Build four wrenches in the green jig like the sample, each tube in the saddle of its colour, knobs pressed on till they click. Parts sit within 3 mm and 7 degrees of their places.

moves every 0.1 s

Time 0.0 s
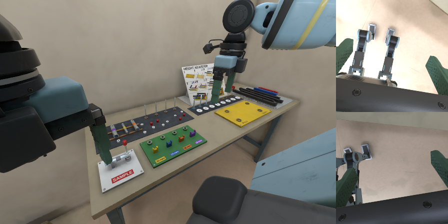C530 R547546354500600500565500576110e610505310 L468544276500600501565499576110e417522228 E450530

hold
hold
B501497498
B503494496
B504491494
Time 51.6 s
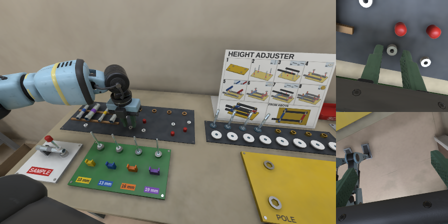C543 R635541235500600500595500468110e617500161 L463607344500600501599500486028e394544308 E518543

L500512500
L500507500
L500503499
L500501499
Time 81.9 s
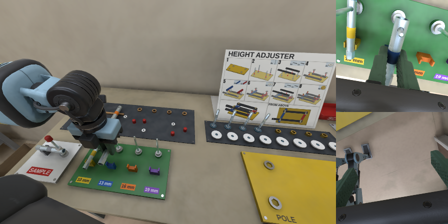C543 R635541235500600500595500468110e617500161 L457595305499600501599501486015e380539297 E518543

L500528500501500503500
L499527500501500503500
L499519500
L500510500
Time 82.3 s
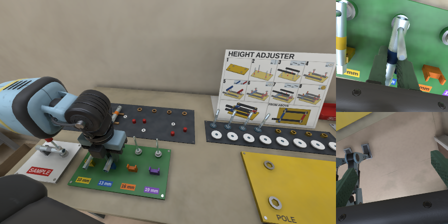C543 R635541235500600500595500468110e617500160 L457605305495600501599505486015e382543299 E518543

hold
hold
L500500500500500500515
hold
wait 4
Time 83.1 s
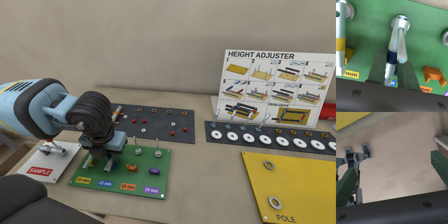C543 R635541235500600500595500468110e617500161 L457605305496600501599505486023e382543299 E518543

hold
hold
L500499502
L501494510
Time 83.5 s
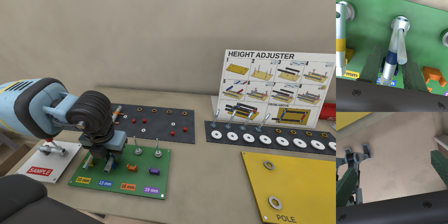C543 R635541235500600500595500468110e617500161 L457605306496600501599505486030e382543299 E518543

L503490520500500499500
L504490533
L504491544500500499500e509495507
L499493549e507495506
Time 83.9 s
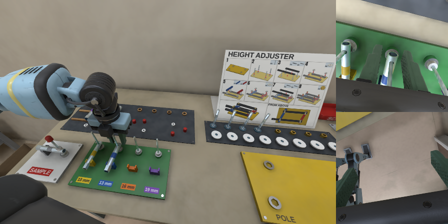C543 R635541235500600500595500468110e617500161 L458600322497600501599503486030e385542301 E518543

L492494549500500499500e506496504
L485496546
L480497545500500499500
L477499544500500499500
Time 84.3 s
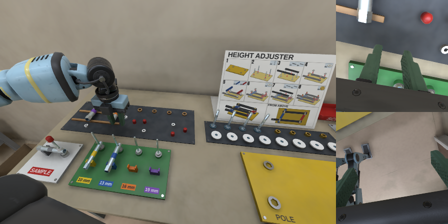C543 R635542235500600500595500468110e617500161 L452599343498600500599502486030e386542303 E518543

L477499544501500499500
L479501541501500499500
L482503536
L489508522501500499500
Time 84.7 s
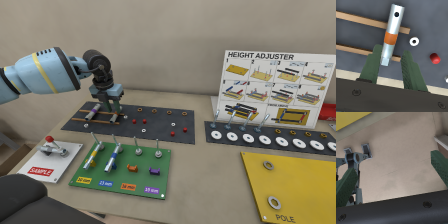C543 R635542235500600500595500468110e617500161 L443600360500600501599500486030e388543304 E518543

L496511509
L498508503
hold
hold
hold
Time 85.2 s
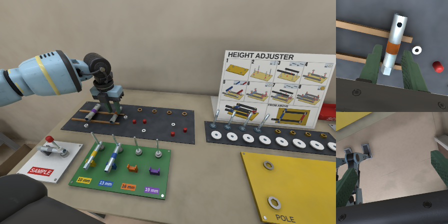C543 R635542235500600500595500468110e617500161 L442603361500600501599500486030e389544305 E518543

L500510499
L501519499
L500518500
L500511501
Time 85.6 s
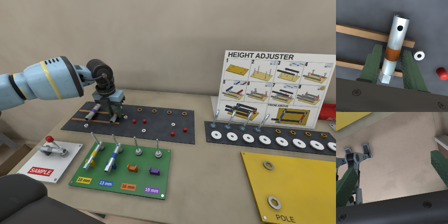C543 R635542235500600500595500468110e617500161 L443609361500600501599500486030e389546305 E518543

L500505500
hold
hold
L500500500500500500470
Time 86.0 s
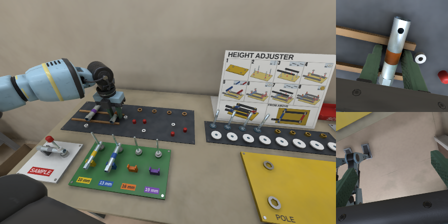C543 R635542235500600500595500468110e617500161 L443610361500600501599500486030e389547305 E518543

hold
hold
hold
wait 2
L502487497e499493500
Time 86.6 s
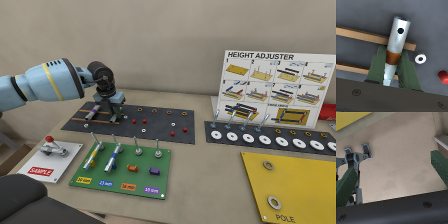C543 R635542235500600500595500468110e617500161 L443610361500600501599500486018e389547305 E518543

L504475492e498487499
L511468480
L518466469
L521469463499500500500
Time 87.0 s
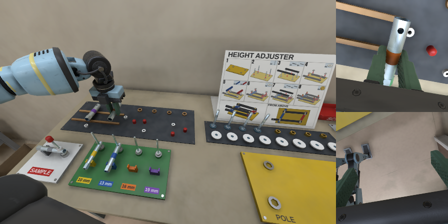C543 R635541235500600500595500468110e617500161 L447597353500600502599500486018e387541303 E518543

L522469462
L522471461
L523474459
L525481456e505489502
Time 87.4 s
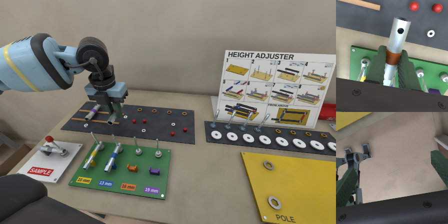C543 R635541235500600500595500468110e617500161 L457584335501600501599500486018e386537302 E518543

L526489455e509491505
L527496454e511493507
L527499453e515492509
L526500455
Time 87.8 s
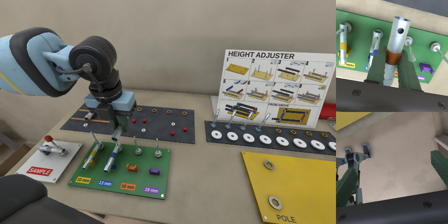C543 R635541235500600500595500468110e617500161 L468581315500600501599500486018e391532305 E518543

L523502461
L515507475
L507511488
L502509496
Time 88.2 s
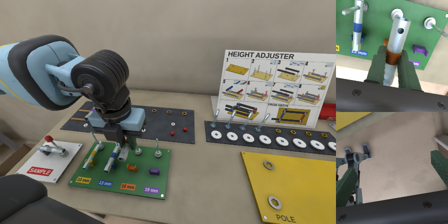C543 R635541235500600500595500468110e617500161 L475584303501600500599499486018e397532308 E518543

hold
hold
hold
L500501500
L500502500
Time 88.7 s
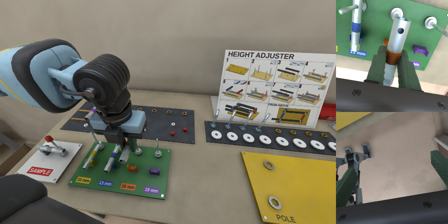C543 R635541235500600500595500468110e617500161 L475585303501600500599499486018e397533309 E518543

L500504500
L500506500
L500512500
L501518500
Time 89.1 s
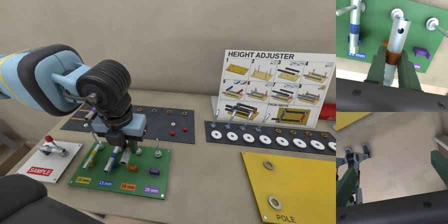C543 R635541235500600500595500468110e617500161 L475588303501600500599499486018e397535309 E518543

L500523500500500501500
L499527500501500503500e506509504
L500527500501500503500e507507504
L500525500501500502500
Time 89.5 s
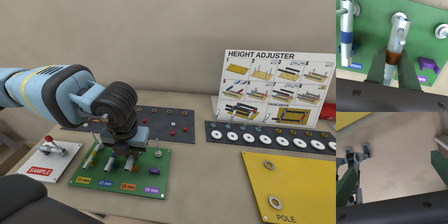C543 R635541235500600500595500468110e617500161 L475600303498600501599502486018e399539311 E518543

L500518500500500501500
L500511499
L500503500
hold
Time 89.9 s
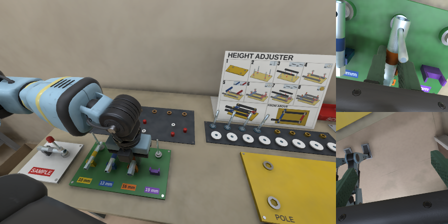C543 R635542235500600500595500468110e618501161 L475606303497600501599503486018e400543311 E518543

hold
L500500500500500500515
hold
hold
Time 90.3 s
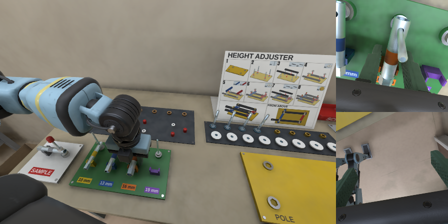C543 R635542235500600500595500468110e618501161 L475606303497600501599503486033e400543311 E518543

hold
L500499502
L502494512
L503488525
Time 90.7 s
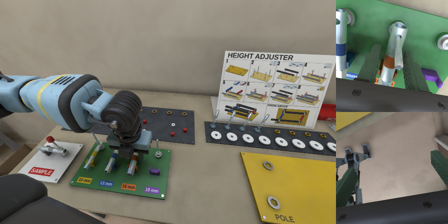C543 R635542235500600500595500468110e618501161 L476604307497600501599503486033e400542311 E518543

L503488539
L499491548
L485495547500500499500
L469498542e478498488
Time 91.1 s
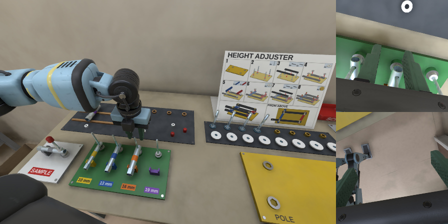C543 R635542235500600500595500468110e617501161 L471601326497600500599503486033e398541310 E518543

L458499536e473498484
L454500531500500499500e472502482
L453501529e474503482
L453501529e479501484
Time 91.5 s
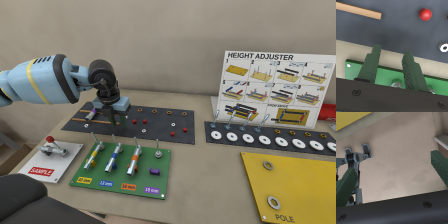C543 R635542235500600500595500468110e618501161 L451601341498600500599502486033e386541303 E518543

L454500530501500500500
L453501530501500499500
L453501530
L454501530
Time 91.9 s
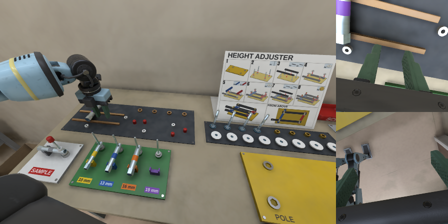C543 R635542235500600500595500468110e618501161 L431601355499600501599501486033e379543297 E518543

L457501528500500500500
L460501525
L470503519501500500500
L483504511e500498500
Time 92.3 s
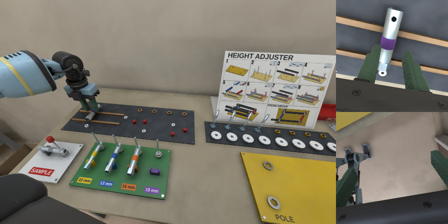C543 R635542235500600500595500468110e618501161 L415603365500600501599500486033e378544296 E518543

L493502505
hold
L500501500500500500500
hold
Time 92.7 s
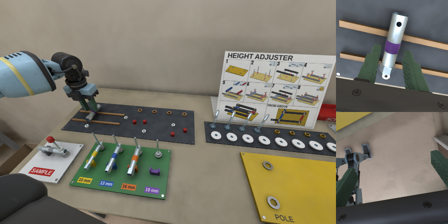C543 R635543235500600500595500468110e618501161 L414603366500600501599500486033e378543296 E518543

L500502500
L500510500
L500518500
L500517500
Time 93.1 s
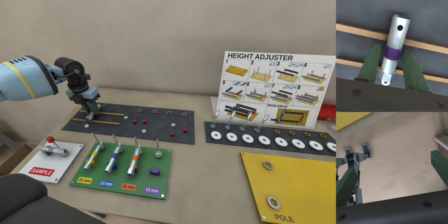C543 R635543235500600500595500468110e618501161 L414608365500600501599500486033e379545296 E518543

L500512500
L501506500
hold
L500500500
L500500500500500500467
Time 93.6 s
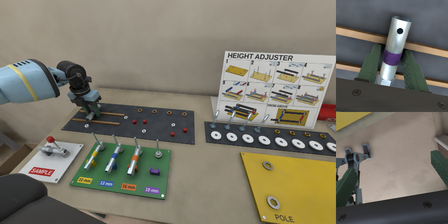C543 R635542235500600500595500468110e618501161 L414611366500600501599500486033e379546296 E518543

hold
hold
hold
hold
hold
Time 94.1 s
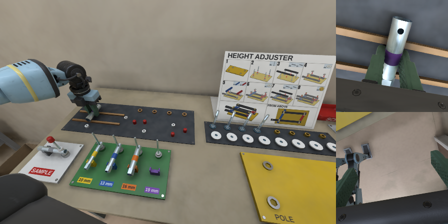C543 R635542235500600500595500468110e618501161 L414611366500600501599500486021e379546296 E518543

L502488498
L507477494
L519474485
L531476476
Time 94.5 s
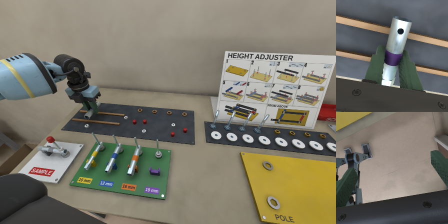C543 R635542235500600500595500468110e618501161 L419603362500600502599500486021e378544295 E518543

L536477471
L537480470e500492500
L537481470e503491503
L538481469e505492505
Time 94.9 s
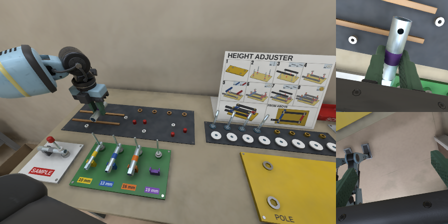C543 R635542235500600500595500468110e618501161 L435593349500600502599501486021e378540295 E518543

L538481469e508493508
L538481470e511492509
L539483470e514492512
L539486469e516492513
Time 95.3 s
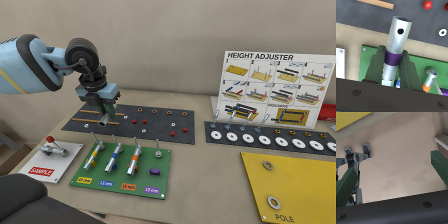C543 R635542235500600500595500468110e618500161 L451585335500600502599500486021e382537299 E518543

L540491468e520492515
L540496467e523492516
L540498468e526493517
L540499468e531494518
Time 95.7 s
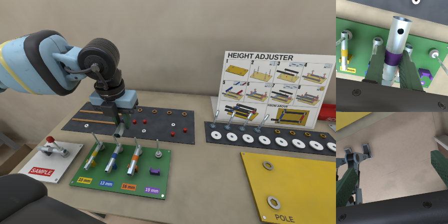C543 R635542235500600500595500468110e618501161 L469583320500600501599500486021e392533306 E518543

L540500468e535494518
L540500468e538493517
L538501470e537493515
L533502473e535492511
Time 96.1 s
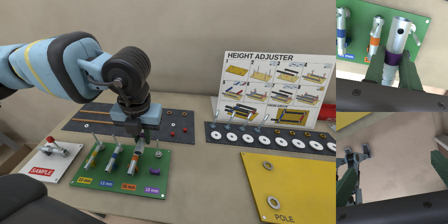C543 R635542235500600500595500468110e618500161 L484583308500600501599500486021e409530314 E518543

L523505482
L512507491
L504505497
hold
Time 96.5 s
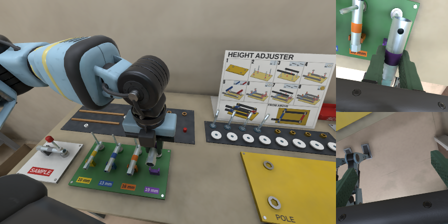C543 R635541235500600500595500468110e617500161 L493585300501600500599499486021e416529316 E518543

L500500500
hold
hold
L500501500
L500502500
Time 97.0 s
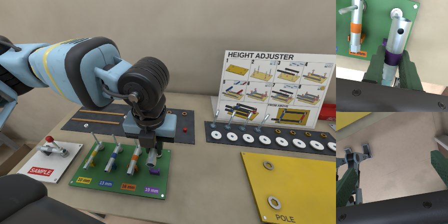C543 R635542235500600500595500468110e617500161 L493585300501600500599499486021e416529316 E518543

L500504500
L500506500
L500513500
L500521500
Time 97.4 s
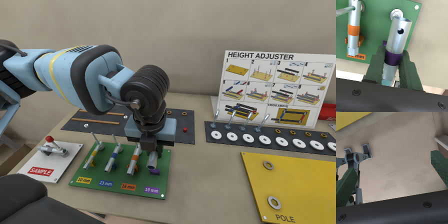C543 R635542235500600500595500468110e617500161 L493590300501600500599499486021e417531316 E518543

L499525500500500501500
L499526500500500502500
L500525500500500502500
L500524500501500502500
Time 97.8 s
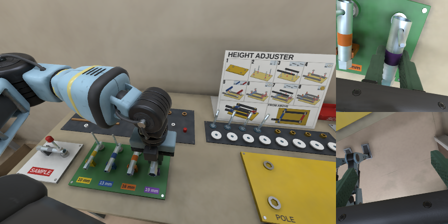C543 R635542235500600500595500468110e617500161 L493601300498600500599502486021e418538317 E518543

L500517500
L500509500e503501500
hold
hold
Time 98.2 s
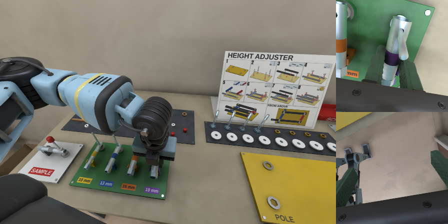C543 R635542235500600500595500468110e618501161 L493606300498600501599503486021e419540318 E518543

hold
hold
L500500500500500500515
hold
hold
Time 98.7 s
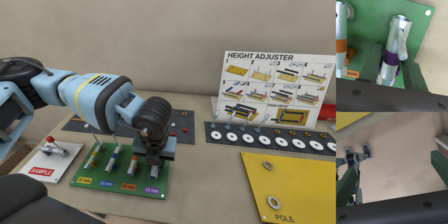C543 R635542235500600500595500468110e618501161 L493606300498600501599503486036e419540318 E518543

hold
L500499502
L501494511
L502489523499499500500
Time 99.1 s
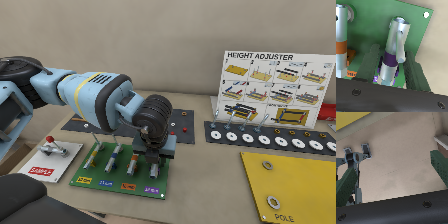C543 R635542235500600500595500468110e618501161 L493604302498600501599503486036e419540318 E518543

L503489537499498500500
L502491547500496499492
L490495549500495499500
L476498546501495499500e479498494
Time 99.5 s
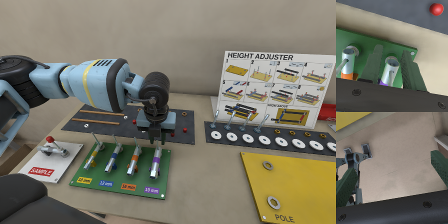C543 R635542235500600500595500468110e617501161 L492601321498600500600502491028e416539317 E518543

L466500541501495499500
L462501537500496499500
L461502536500496499500
L460502536501495500500
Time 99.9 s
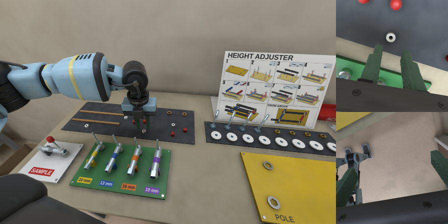C543 R635542235500600500595500468110e618501161 L479601337499600500600501497028e404540313 E518543

L460502536501495500500
L461502535500495499500e484500492
L463504533500495499500
L467506530501495500500
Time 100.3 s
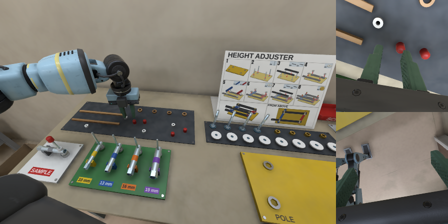C543 R635542235500600500595500468110e618500161 L459602355501600500600499506028e396541309 E518543

L479510519501495500500
L491513509500495499500
L497509503
hold
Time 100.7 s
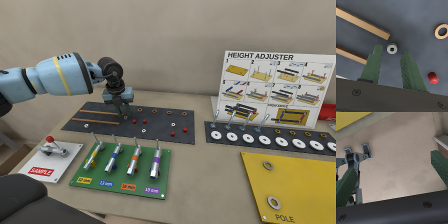C543 R635542235500600500595500468110e617500161 L453606360501600500599499512028e395543308 E518543

hold
hold
L501506500
L501512500
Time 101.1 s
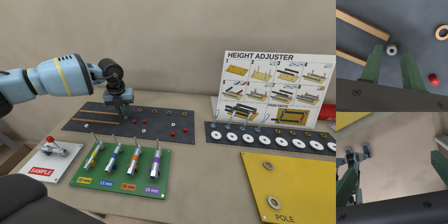C543 R635542235500600500595500468110e617500161 L453607360501600501599499512028e395543309 E518543

L500513500
L500508500
L500504500
hold
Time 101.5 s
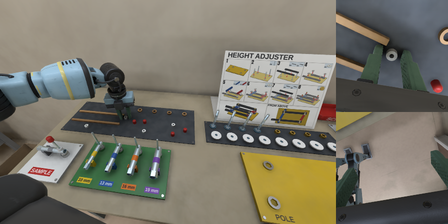C543 R635542235500600500595500468110e617500161 L453611360501600501599499512028e395545309 E518543

hold
L500500500500500500472
hold
hold
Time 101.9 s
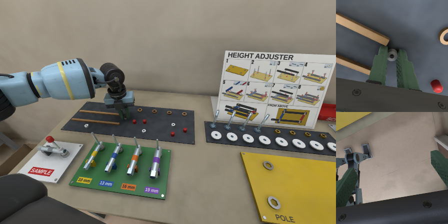C543 R635542235500600500595500468110e617500161 L453611360501600501599499512015e395545309 E518543

hold
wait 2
L499489496
L497478490
L494472476500503500500
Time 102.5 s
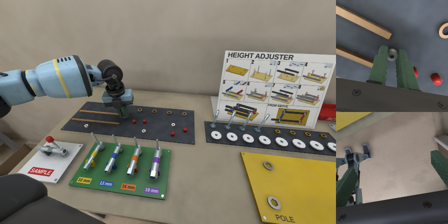C543 R635542235500600500595500468110e617500161 L453607358501600501599499512015e393543307 E518543

L490471463500506501500e473487481
L487472457500507501500e471487478
L487472456499507500500
L487472456499507500500
